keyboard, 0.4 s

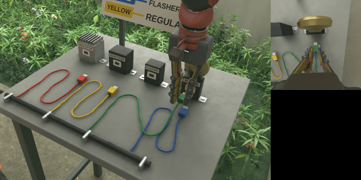R 139 453 556, 0 100 1, 86 0 -51, 18. Camera 509, 2 62 79, 100 -4 0

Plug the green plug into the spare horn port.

> d9 w12 q1 x18
